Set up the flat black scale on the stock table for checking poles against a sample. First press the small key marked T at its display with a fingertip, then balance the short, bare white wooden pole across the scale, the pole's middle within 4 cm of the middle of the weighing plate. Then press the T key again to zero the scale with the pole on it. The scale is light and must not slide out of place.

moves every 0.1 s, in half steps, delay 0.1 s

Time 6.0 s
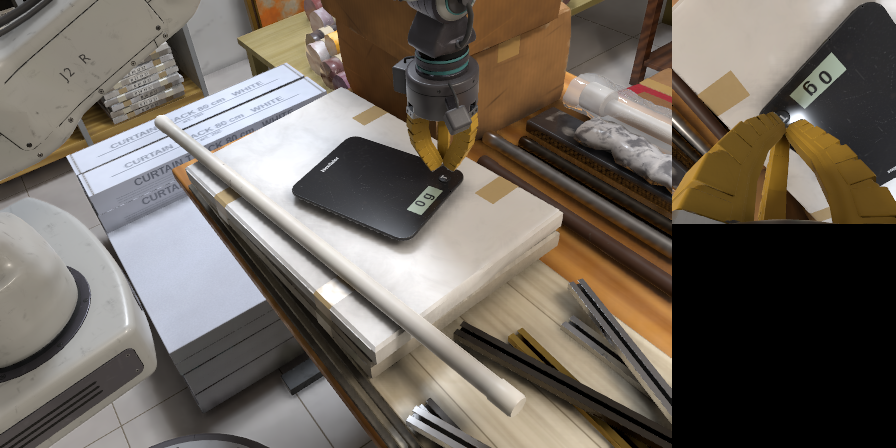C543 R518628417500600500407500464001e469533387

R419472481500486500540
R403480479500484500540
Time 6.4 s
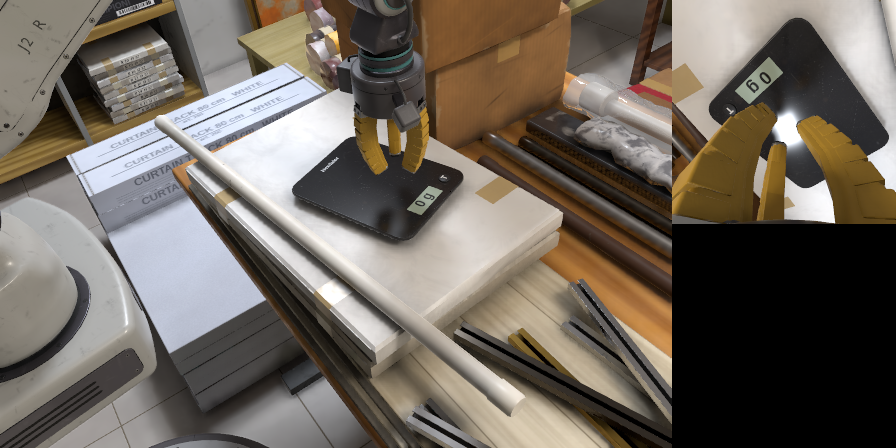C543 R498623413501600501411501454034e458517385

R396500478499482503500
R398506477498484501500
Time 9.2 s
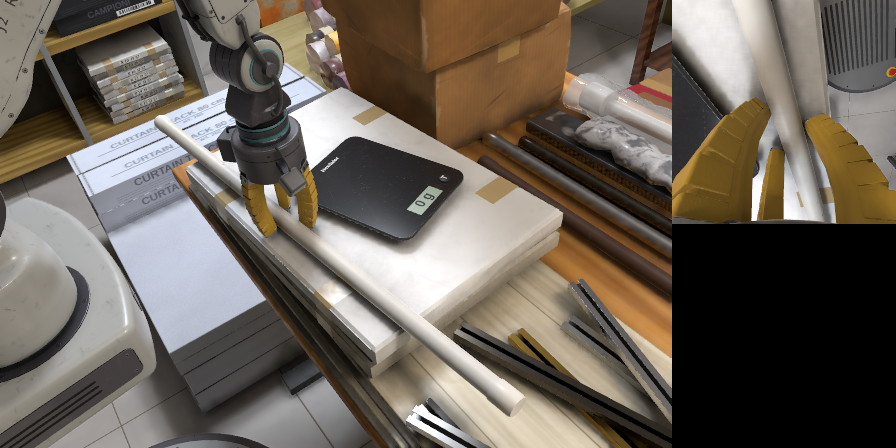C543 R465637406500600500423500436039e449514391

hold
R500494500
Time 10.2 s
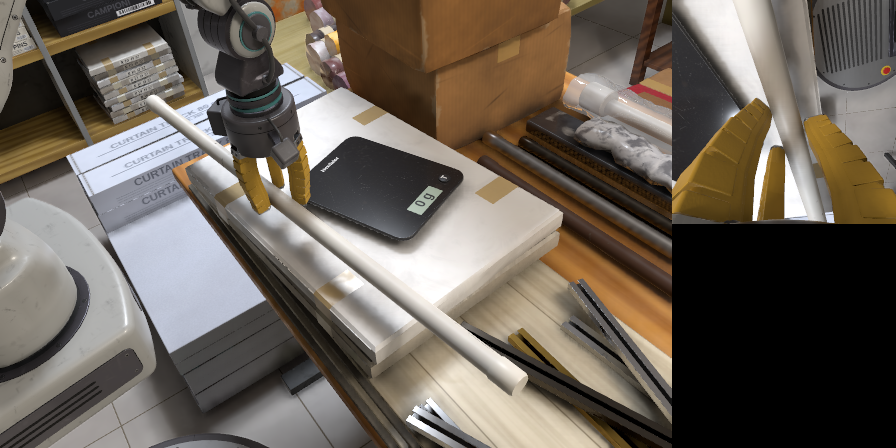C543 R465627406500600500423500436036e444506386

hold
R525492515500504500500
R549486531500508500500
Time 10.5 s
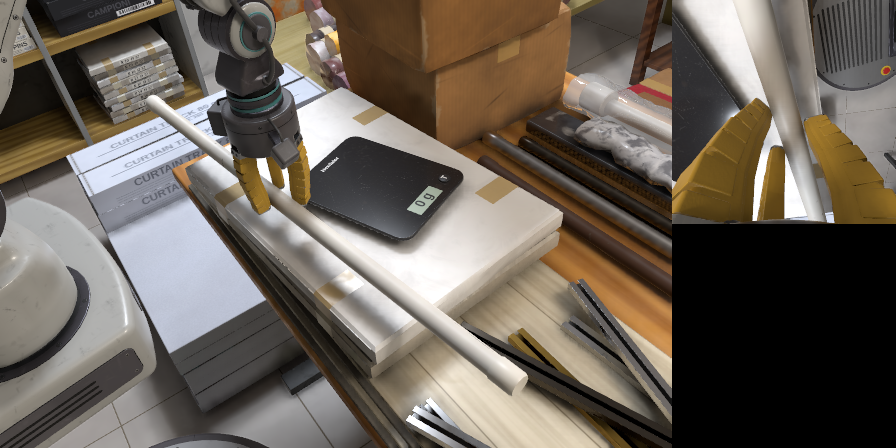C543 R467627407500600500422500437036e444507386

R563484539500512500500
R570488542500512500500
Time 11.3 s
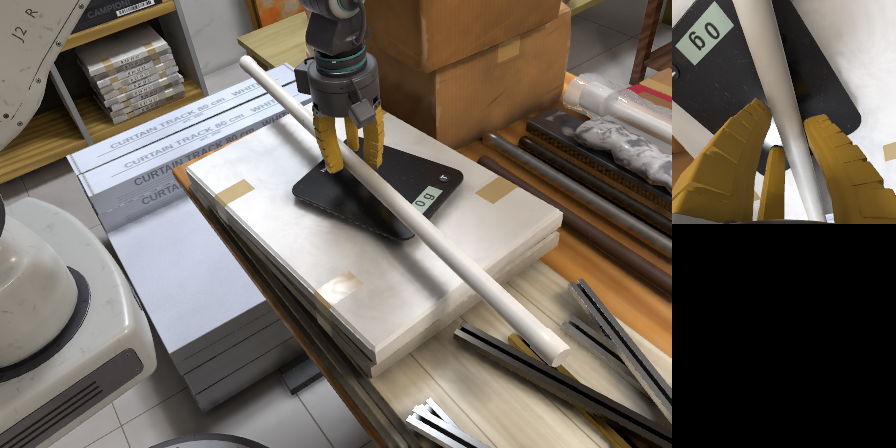C543 R493629424500600500412500452036e456522393

R505522501
R502510499
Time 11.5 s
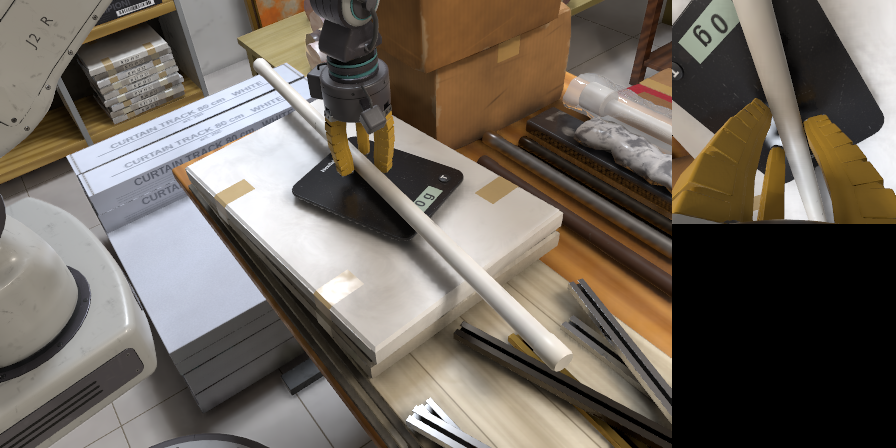C543 R493632424500600500412500452036e458524393

R499504498
hold
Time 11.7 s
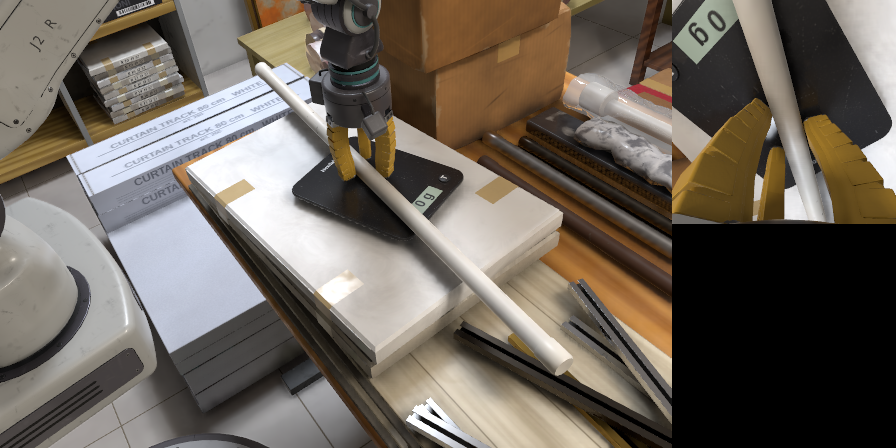C543 R494633424500600500412500452036e458525394

hold
R499500498500500500518
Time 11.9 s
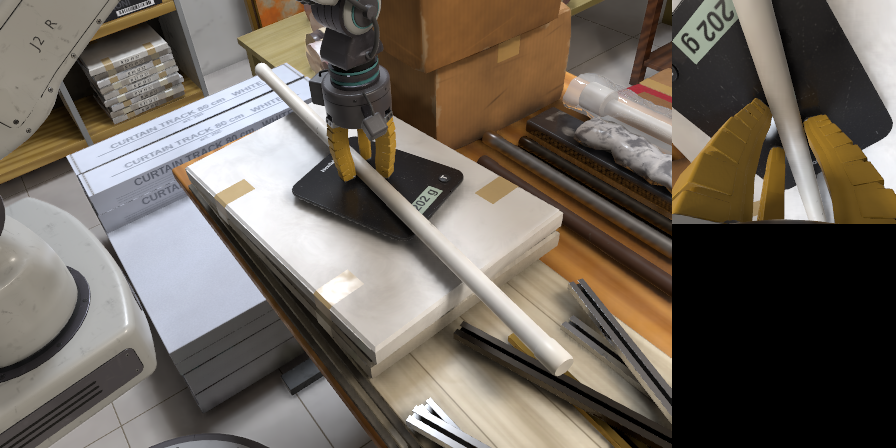C543 R494633424500600500412500452036e458525394

hold
hold
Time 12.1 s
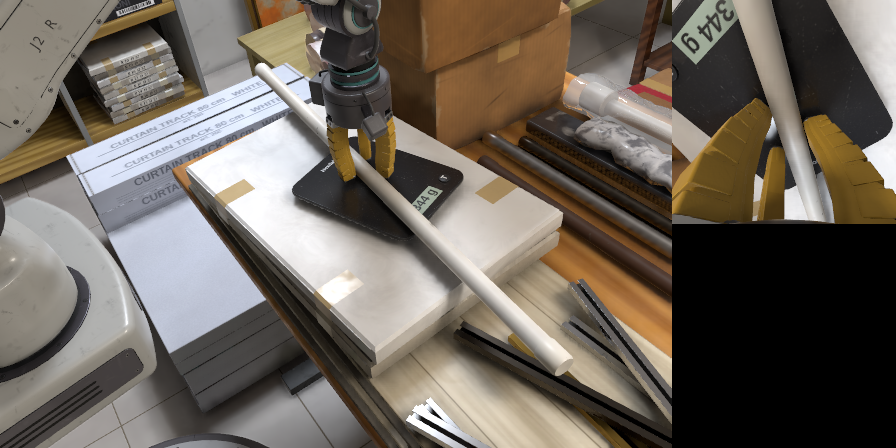C543 R494633424500600500412500452036e458525394

hold
hold
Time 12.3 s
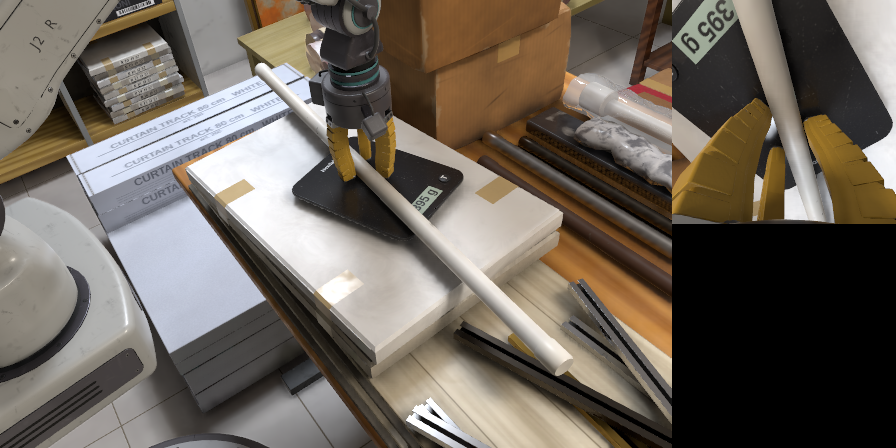C543 R494633424500600500412500452036e458525394

hold
hold
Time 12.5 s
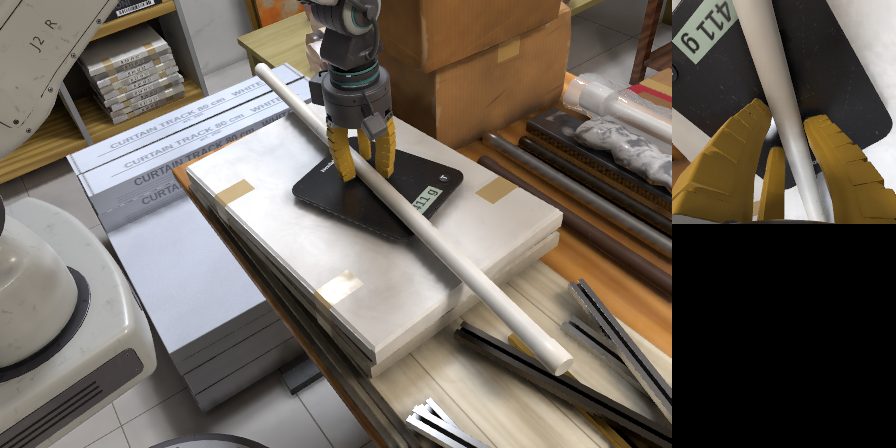C543 R493633424500600500412500452041e458525394

R502500499
hold
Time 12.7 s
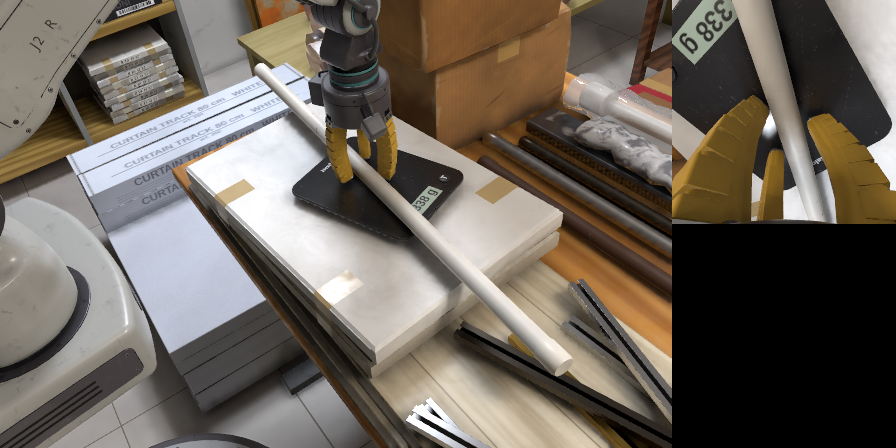C543 R493633424500600500412500452051e458525394

hold
R500490500
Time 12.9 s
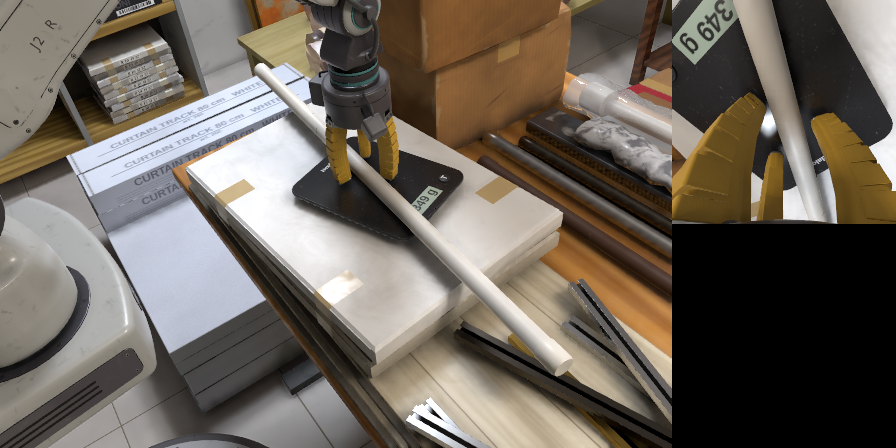C543 R493633424500600500412500452051e458525394

R500476500
R500462500
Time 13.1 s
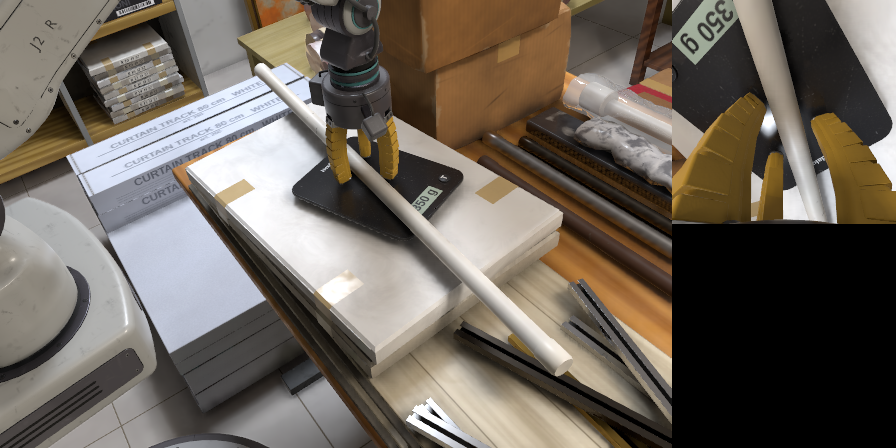C543 R493631424500600500412500452051e457523393

R501450497
R501456497
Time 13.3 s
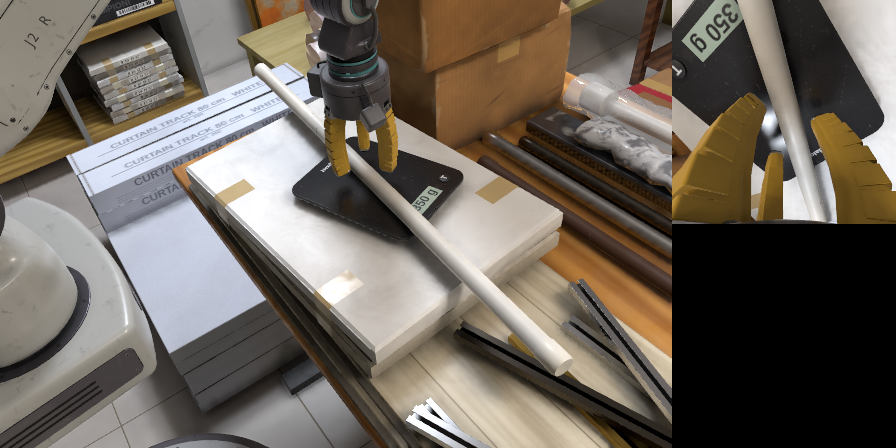C543 R493627424500600500412500452051e455520392

hold
hold
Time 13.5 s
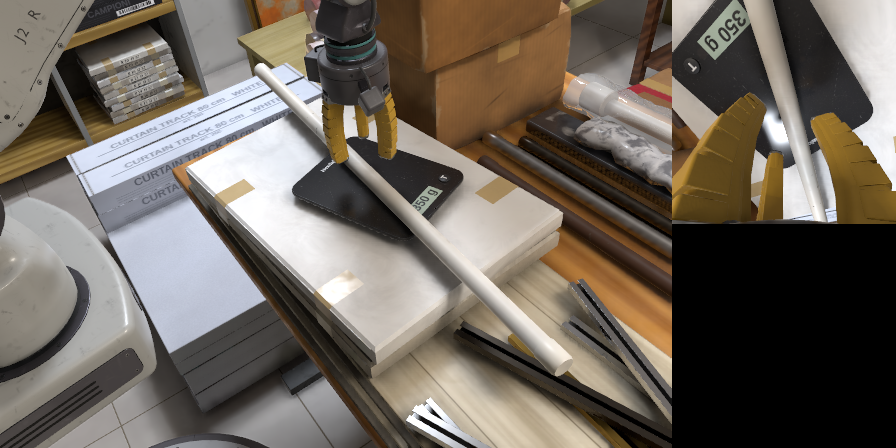C543 R493623424500600500412500452051e455519391

R500500500
hold
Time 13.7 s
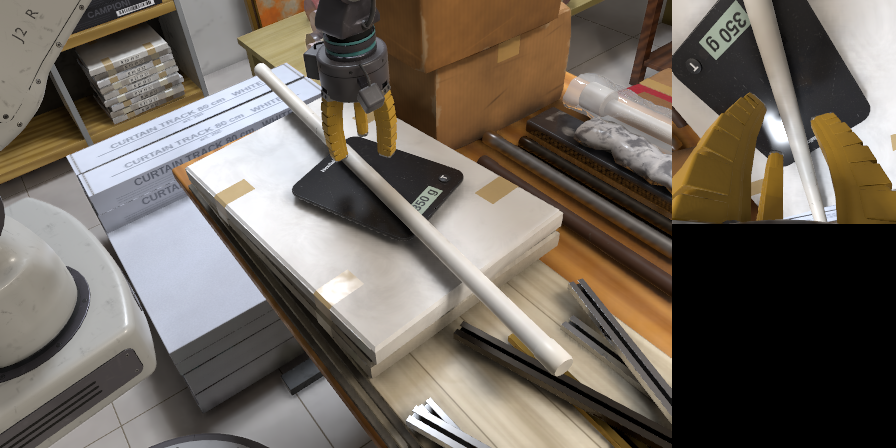C543 R493623424500600500412500452051e455519391

R514498496500500500460
R538496489500500500460
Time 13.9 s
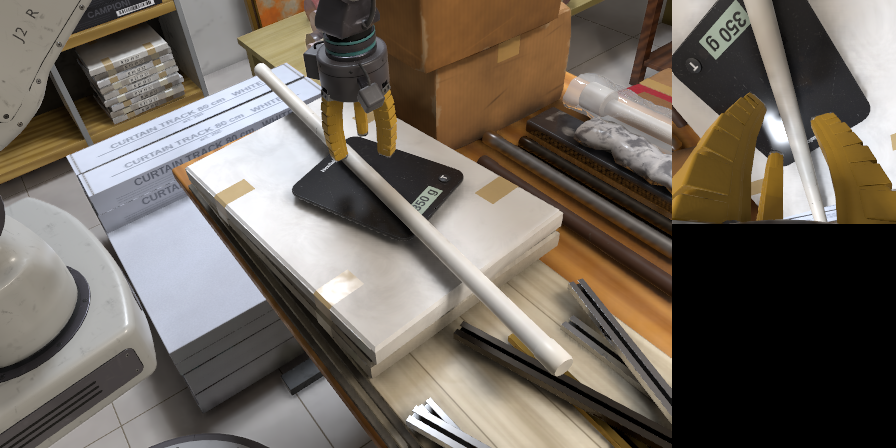C543 R494623424500600500412500452051e455519391

R557496482500500500460
R566496482
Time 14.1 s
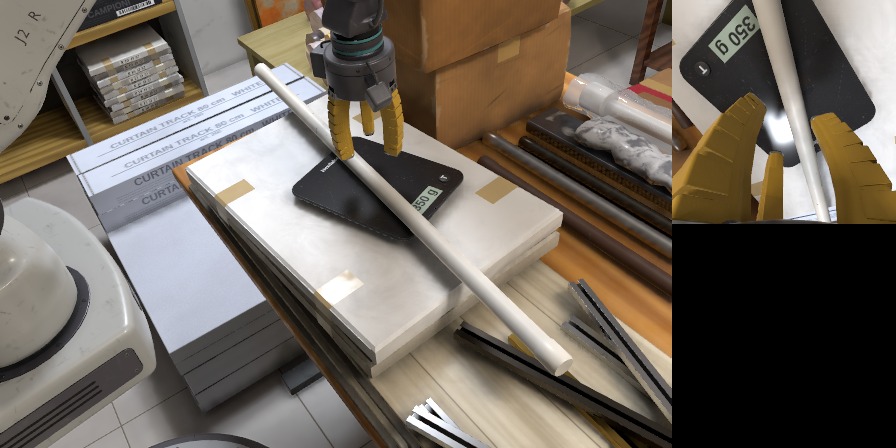C543 R500622422500600500412500452051e458521390

R569500482
R566506482500500500460
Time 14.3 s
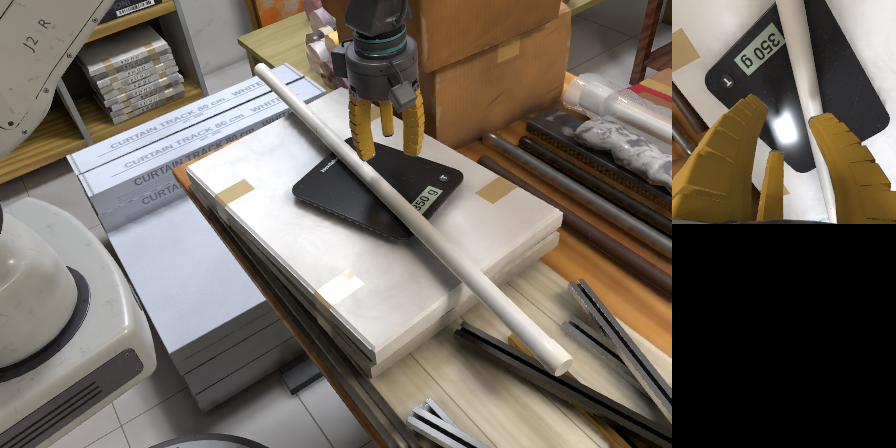C543 R506622421500600500412500452041e462525388

R560516483500500500463
R554532484
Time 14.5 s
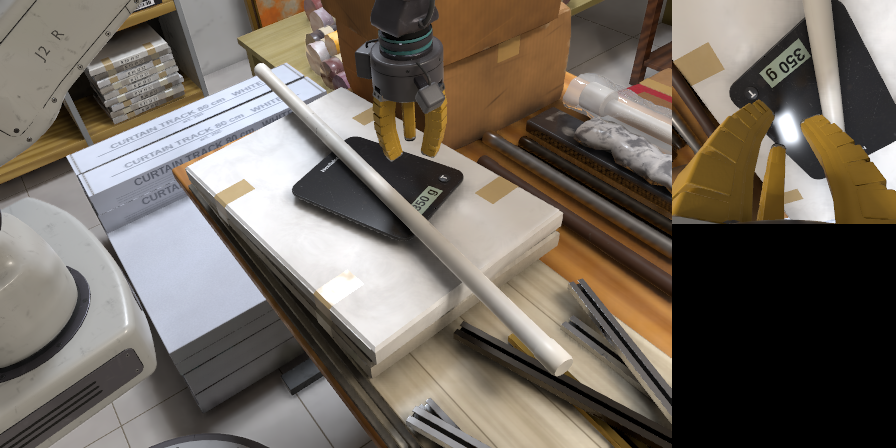C543 R513623419500600500412500452024e466530387

R539540488
R520540495
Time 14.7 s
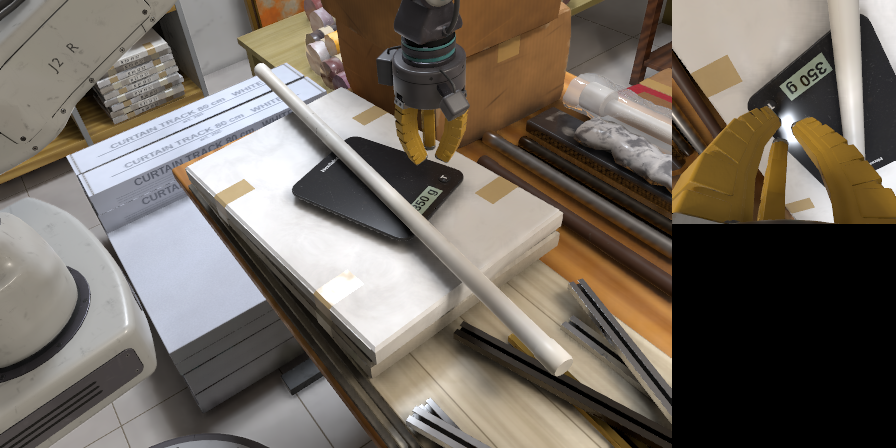C543 R519627417500600500412499452007e470535387

R508532498
R502524499
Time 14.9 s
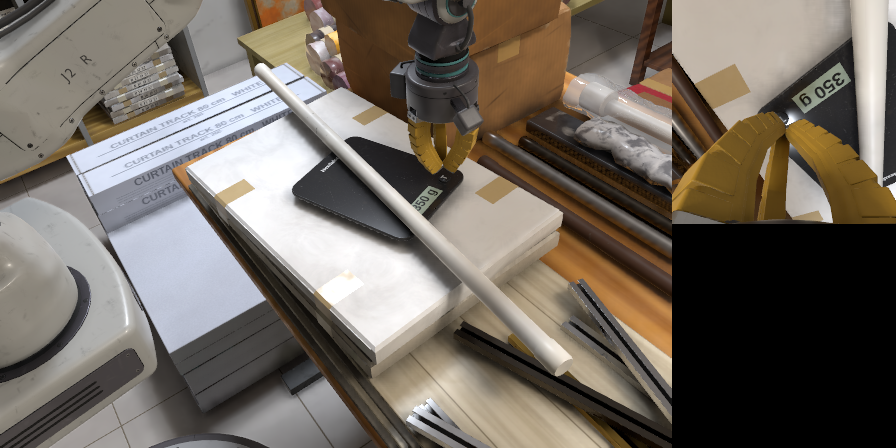C543 R520631417500600500412499452001e471538387

R500518500
R500518500
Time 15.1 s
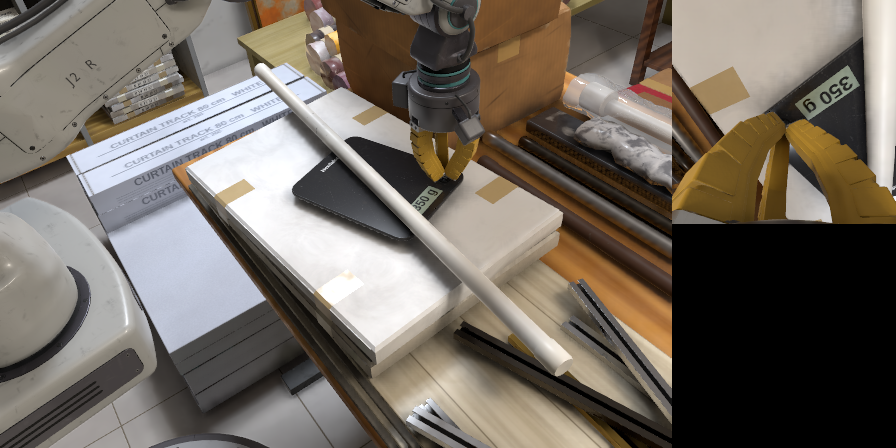C543 R520634417500600500412500452001e471539388

R499516498
R499518498
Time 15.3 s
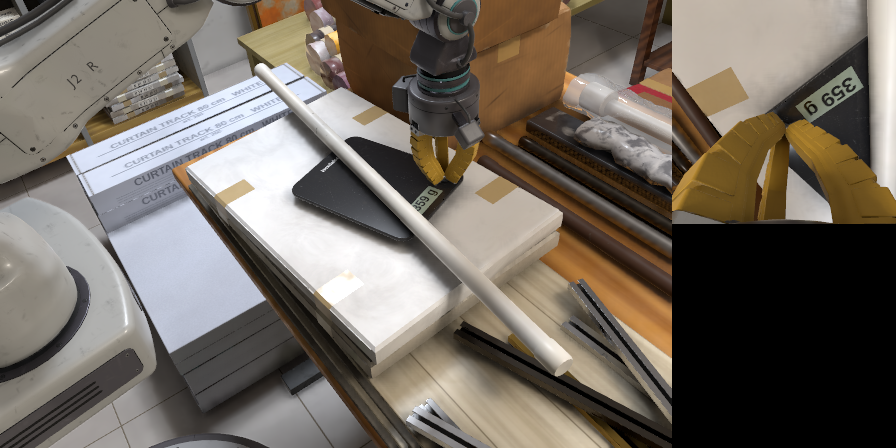C543 R520634417500600500412501452001e471540388

R499518498
R499516498
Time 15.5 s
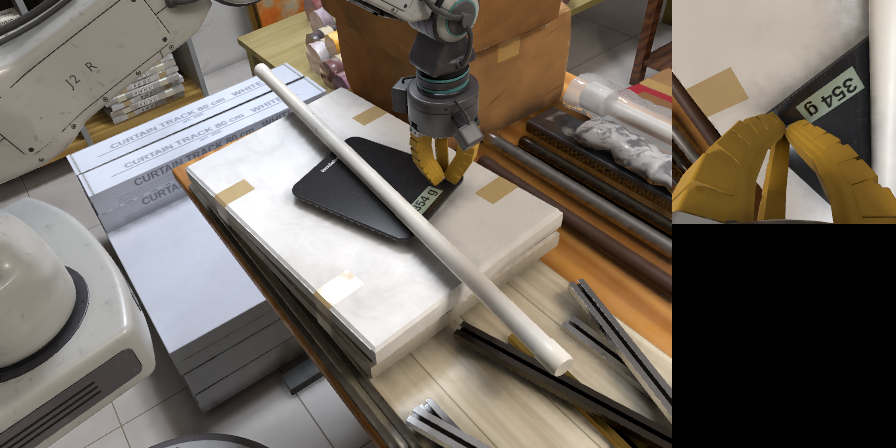C543 R520634417501600500412501452001e471540388

R499498498
R499468498
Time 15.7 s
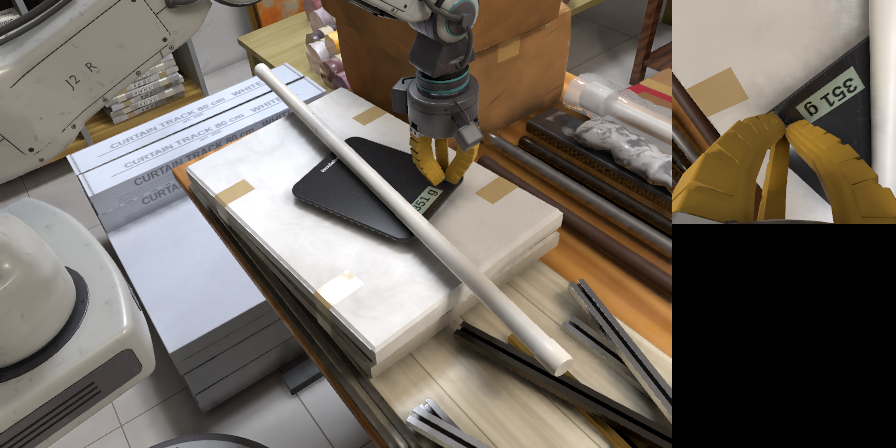C543 R520634417500600500412500452001e471539388

R499456498
R500468500
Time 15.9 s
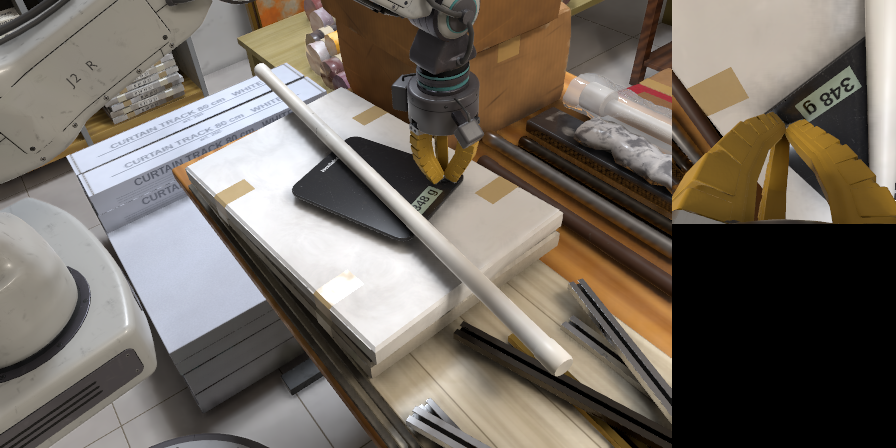C543 R521630417500600500412500452001e470536387

hold
hold
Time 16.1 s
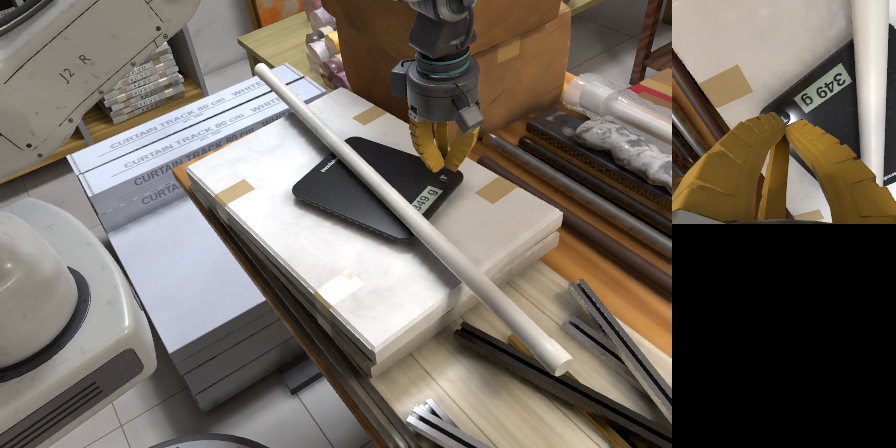C543 R520628417500600500412500452001e470536387

hold
R498468497500500500540
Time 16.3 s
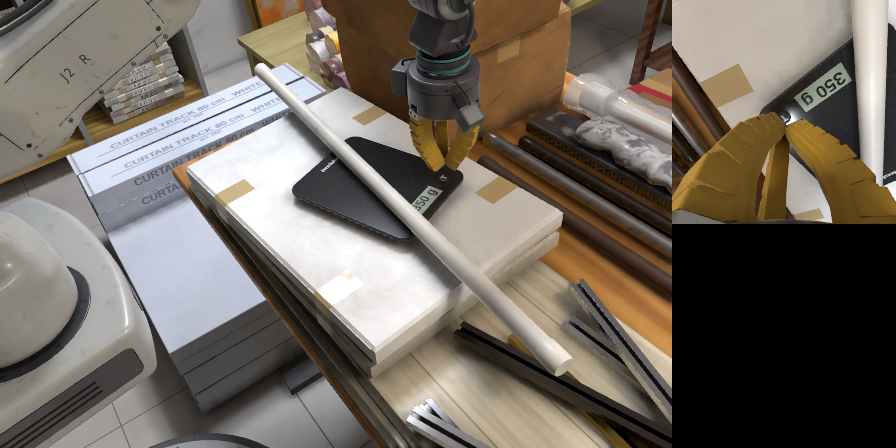C543 R520628417500600500412500452001e470536387

R495436491500500500540
R492420484500500500540
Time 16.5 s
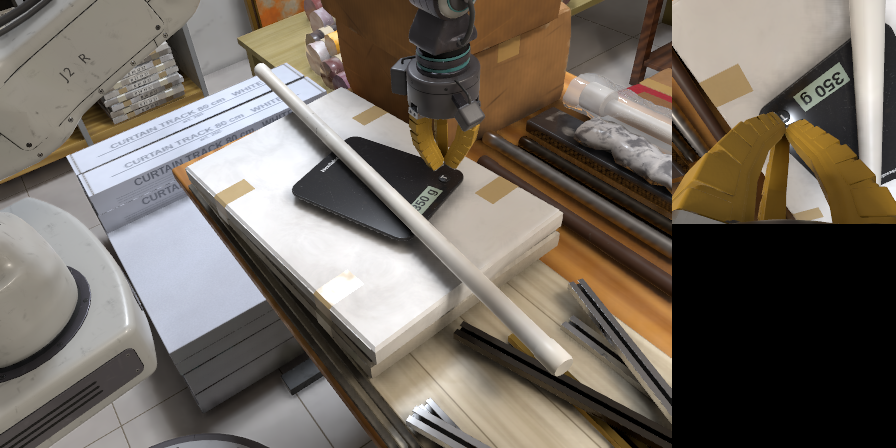C543 R520621416500600500412500452003e468532386

R488422477500500500540
R485428474500500500540
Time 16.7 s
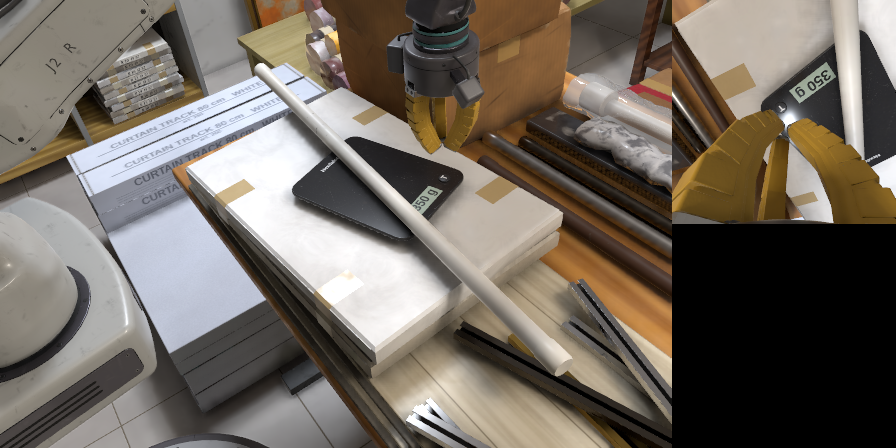C543 R519615415500600500412500452015e466525383

R484436473500500500540
R487448475498500501540
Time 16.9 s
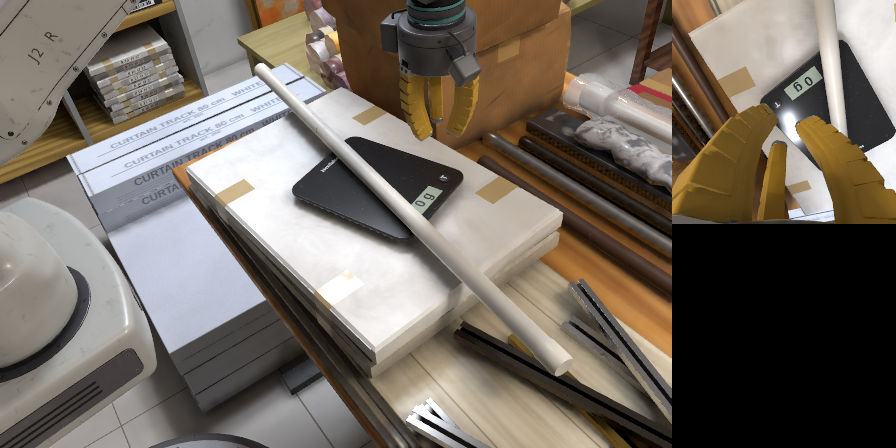C543 R517606411501600500412501452036e463520381

R490464480498500501540
R494482490500500500535
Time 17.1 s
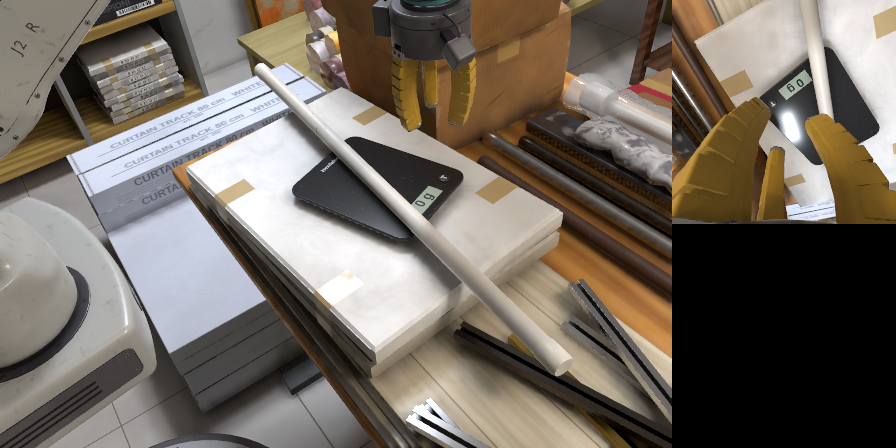C543 R516601409500600500412500452054e461517379

R498494497500500500500
hold
